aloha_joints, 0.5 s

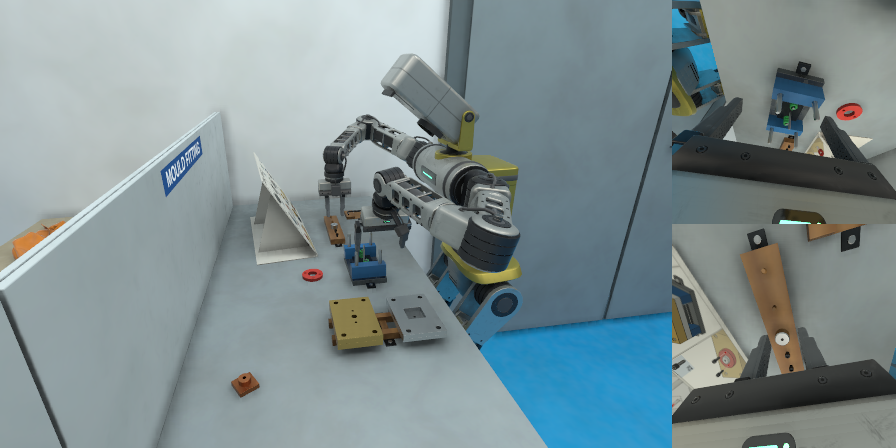R joints 120 62 -120 125 -81 79 -30, 355 -244 73, 0 0 -100, -100 1 0, 39. L joints 95 66 -81 139 -73 76 -18, 288 142 120, 0 -37 -93, 100 -1 0, 110. Torso joints 357. Base. Camera 524 1054 568, -12 -92 -38, -99 14 -3
[1.651, 1.158, -1.420, 2.422, -1.271, 1.329, -0.308, 1.00, 2.097, 1.075, -2.102, 2.183, -1.409, 1.385, -0.530, 0.35, 0.357, 0.000, 0.000, 0.000]

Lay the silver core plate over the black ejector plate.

[1.585, 1.504, -1.438, 2.470, -1.373, 1.538, -0.603, 1.00, 2.097, 1.074, -2.102, 2.183, -1.410, 1.385, -0.529, 0.35, 0.357, 0.000, 0.000, 0.000]
